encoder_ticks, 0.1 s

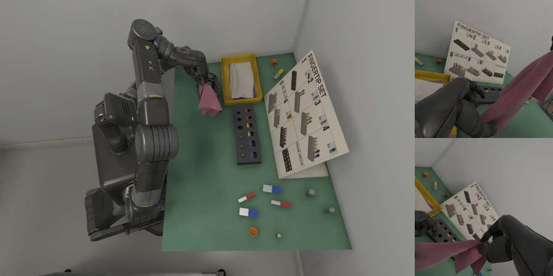R joints 163 -6 -92 65 92 -115 68, 462 37 332, 10 -35 -93, 95 -24 20, 0, tips 15 42 124, 16 57 125, 7 45 63, -10 43 56, -22 41 51. L joints 82 54 -39 112 109 -60 53, 489 97 159, -32 -82 -47, -93 36 0, 42, tips 16 -8 124, 15 -86 126, 6 -43 74, -10 -40 66, -21 -39 59. Torso joints 117. Base. Camera 366 -441 846, 5 46 -89, 92 -38 -14
3898,1974,1002,2787,3097,736,2827,0,15,42,124,16,57,125,7,45,63,-10,43,56,-22,41,51,2980,2660,1609,3317,3290,1371,2650,42,16,-8,124,15,-86,126,6,-43,74,-10,-40,66,-21,-39,59,117,0,0,2048

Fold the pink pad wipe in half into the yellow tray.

3898,1974,1002,2787,3097,736,2827,0,15,48,122,17,50,123,7,45,64,-11,43,56,-22,41,51,2980,2660,1609,3317,3290,1371,2650,42,15,-8,125,15,-86,126,6,-43,74,-10,-40,66,-21,-39,60,117,0,0,2048
